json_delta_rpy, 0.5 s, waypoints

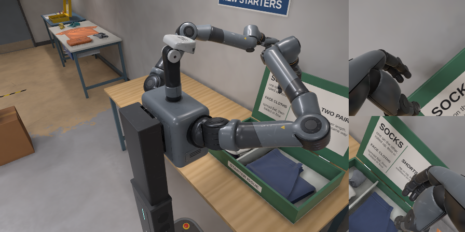R 515 -164 548, -13 -1 -99, 98 15 -13, 41, tips 17 18 124, 26 75 125, 6 76 125, -15 76 121. L 787 110 553, 34 -6 -94, -93 16 -34, 49, tips 17 -15 124, 27 -80 125, 6 -82 125, -16 -81 121. Base. Camera -377 -724 1076, 42 71 -56, 84 -54 -6

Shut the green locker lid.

{"right": {"position": {"x": 0.2, "y": 11.3, "z": 14.8}, "rotation": {"roll": -0.4, "pitch": 3.0, "yaw": -5.2}, "grip": 0.37, "thumb": {"thumb_x": 0.0, "thumb_y": 3.0, "thumb_z": 0.0}, "index": {"index_x": -0.2, "index_y": -2.6, "index_z": 0.0}, "middle": {"middle_x": 0.0, "middle_y": -2.3, "middle_z": 0.0}, "ring": {"ring_x": -0.1, "ring_y": -2.1, "ring_z": -1.0}}, "left": {"position": {"x": 57.1, "y": 0.9, "z": -27.8}, "rotation": {"roll": 0.0, "pitch": -2.4, "yaw": 9.6}, "grip": 0.54, "thumb": {"thumb_x": 0.1, "thumb_y": 2.6, "thumb_z": 0.0}, "index": {"index_x": 0.1, "index_y": -1.6, "index_z": 0.0}, "middle": {"middle_x": 0.0, "middle_y": 1.3, "middle_z": 0.0}, "ring": {"ring_x": -0.2, "ring_y": 0.5, "ring_z": 0.0}}}
